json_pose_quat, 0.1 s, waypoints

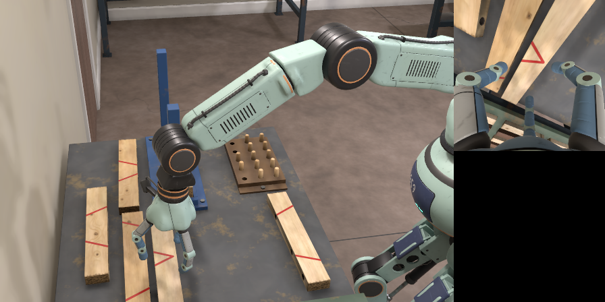R 645 229 66, 10 2 -99, -98 -17 -10, 82, tips 0 -49 147, 43 24 146, -42 25 147. Base. Camera 548 1065 876, -2 -83 -56, -100 2 1
{"arm": {"position": [0.645, 0.229, 0.066], "rotation": [0.040, -0.763, 0.645, -0.032], "gripper": 0.082, "thumb": [0.000, -0.049, 0.147], "index": [0.043, 0.024, 0.146], "middle": [-0.042, 0.025, 0.147]}, "base": [0.000, 0.000, 0.000]}

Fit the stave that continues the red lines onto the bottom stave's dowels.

{"arm": {"position": [0.644, 0.228, 0.067], "rotation": [0.040, -0.762, 0.645, -0.032], "gripper": 0.083, "middle": [-0.043, 0.025, 0.147]}, "base": [0.010, -0.005, 0.000]}
